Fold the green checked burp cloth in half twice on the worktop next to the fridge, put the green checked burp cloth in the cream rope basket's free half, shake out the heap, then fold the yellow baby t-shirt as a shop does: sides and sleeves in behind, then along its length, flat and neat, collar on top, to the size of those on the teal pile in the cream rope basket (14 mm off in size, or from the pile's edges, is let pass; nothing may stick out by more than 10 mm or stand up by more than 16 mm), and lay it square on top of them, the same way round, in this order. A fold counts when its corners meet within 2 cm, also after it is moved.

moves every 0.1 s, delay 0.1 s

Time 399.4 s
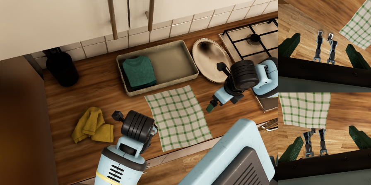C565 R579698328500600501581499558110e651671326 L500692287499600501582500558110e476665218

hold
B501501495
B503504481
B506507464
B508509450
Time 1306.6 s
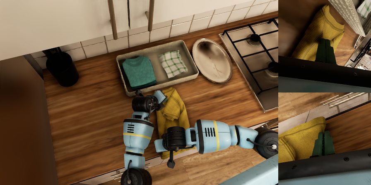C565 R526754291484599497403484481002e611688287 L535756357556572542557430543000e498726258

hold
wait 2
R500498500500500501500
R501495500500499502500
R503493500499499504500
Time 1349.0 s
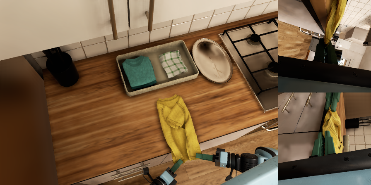C565 R566757286406529519471404506004e694754278 L548757281569522569515403516004e457746187

R501489502493502501500 L500491504494501498500
R501485504490502501500 L500486505490501497500
R500482506488503501500 L499482507488501496500
R499481507487503500500 L499482508487502495500
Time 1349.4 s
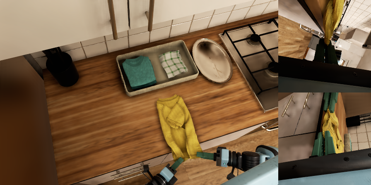C565 R566753287406530518473405515004e693753280 L549753282571526566513404525004e456743191

R499480507486502500500 L498482508486502495500
R499481509486501499500e497481513 L497482508486501494500
R498482510486500498500e497479514 L497482509486500494500
R498483510485500498500e496479513 L497483509487500495500
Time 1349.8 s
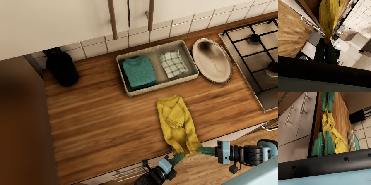C565 R565744291407534513472411537004e691747284 L548744286575534557505411546004e455738198

R498484510485500499500 L497484509487500495500
R499486509486501499500 L497486508486499494500
R499487508486501498500 L498488508486499494500
R498490508485501498500 L497490508487499495500
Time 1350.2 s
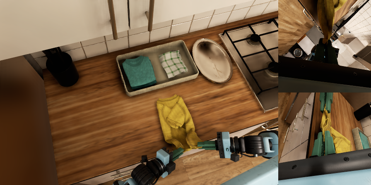C565 R564738294408538506471421554004e689740289 L547739290578538550499421561004e456735204

R498490508485501499500 L497491507487499495500
R499491508486501499500 L497491507487499494500e502493511
R499491508486501498500 L498491507487498494500
R498492508486501498500 L497492508487498495500
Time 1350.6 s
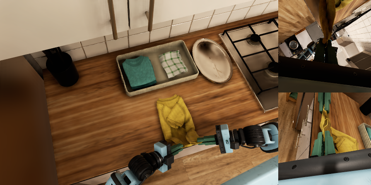C565 R563734298409541497470437572004e686737291 L546734293581541543491437577004e457734210

R498492508486502498500 L497492509487498495500
R498492510486502498500 L497492509487499494500
R498492511486502498500 L497492510486498494500
R498492511486502498500 L497492511486498495500
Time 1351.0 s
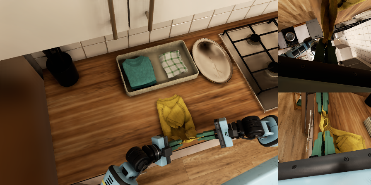C565 R562730302410542490470455584004e683736293 L545730297584542536485455588004e458732215

R498492511486502499500 L496493511487498496500
R498494511487502499500 L496494511488498496500
R498495510489502498500 L497494510490498496500
R498495508492502498500 L498495507492498497500
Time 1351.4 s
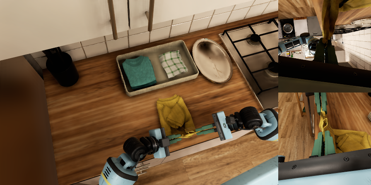C565 R561727307411542484471474592004e679735295 L544727302585542530480473594004e461730221

R499497505494501499500 L498497505495499498500
R500498503 L499499503497499499500
hold
L499500499500500500500
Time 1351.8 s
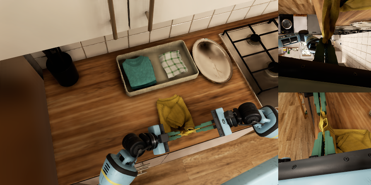C565 R560726309411542482472481594004e677734296 L543726304586542529478480595004e462730224

L499500499
hold
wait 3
B503500500
B515499500
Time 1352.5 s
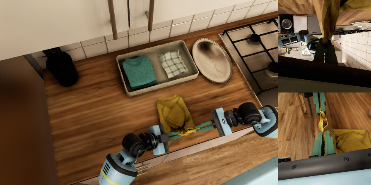C565 R560726309411542482472480594004e677734296 L543726304586542529478480595004e462730223

B530499500
R500503505 B542499500
B547498500
B542498500
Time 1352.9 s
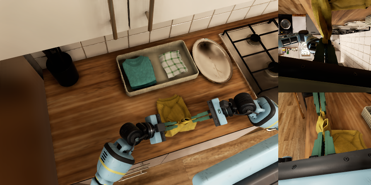C565 R557726322411542482472480594004e674734307 L540726318586542529478480595004e459730234

B529499500
B512500500
hold
hold
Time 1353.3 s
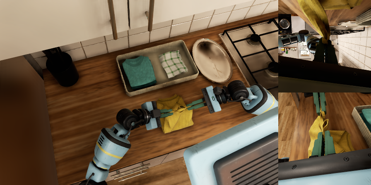C565 R554726333411542482472481594004e671734320 L537726329586542529478480596004e456730248

hold
hold
hold
hold
